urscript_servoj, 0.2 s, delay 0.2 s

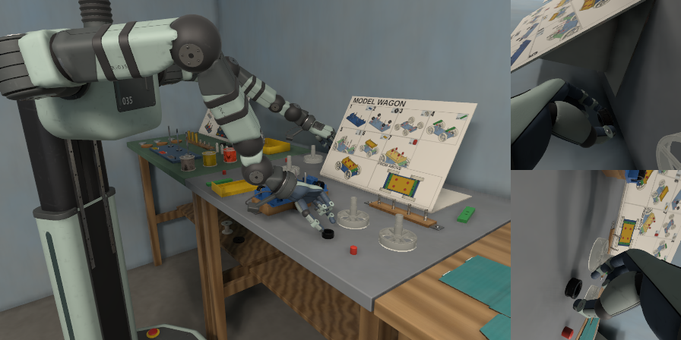R joints 100 -12 30 88 14 43 -75, 562 40 30, 65 -28 -71, 40 91 1, 24, tips 12 14 105, 13 64 105, 5 37 62, -9 34 55. L joints 95 78 39 64 -10 -13 -121, 516 637 71, 39 46 -80, -85 51 -12, 14, tips 12 -19 105, 13 -55 106, 6 -37 58, -8 -35 51. Torso joints 758. Base. Camera 638 -686 374, -30 91 -28, 95 30 -4
servoj([1.7538, -0.2023, 0.5228, 1.5409, 0.2481, 0.7489, -1.3089]) # right
rq_move(179) # right
set_thumb([0.012, 0.014, 0.105]) # right
set_index([0.013, 0.064, 0.105]) # right
set_middle([0.005, 0.037, 0.062]) # right
set_ring([-0.009, 0.034, 0.055]) # right
servoj([1.6618, 1.3556, 0.6845, 1.1153, -0.1814, -0.2212, -2.1086]) # left
rq_move(210) # left
set_thumb([0.012, -0.019, 0.105]) # left
set_index([0.013, -0.055, 0.106]) # left
set_middle([0.006, -0.037, 0.058]) # left
set_ring([-0.008, -0.035, 0.051]) # left
set_torso([0.758])
set_base([0.000, 0.000, 0.0000])

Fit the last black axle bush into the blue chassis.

servoj([1.7546, -0.2018, 0.5228, 1.5412, 0.2480, 0.7480, -1.3090]) # right
set_thumb([0.013, 0.014, 0.105]) # right
set_middle([0.005, 0.037, 0.061]) # right
servoj([1.8349, 1.5144, 0.7240, 1.2978, 0.0184, -0.1657, -1.9800]) # left
rq_move(255) # left
set_thumb([0.013, -0.024, 0.104]) # left
set_index([0.014, -0.051, 0.105]) # left
set_base([0.000, 0.000, 0.0003])
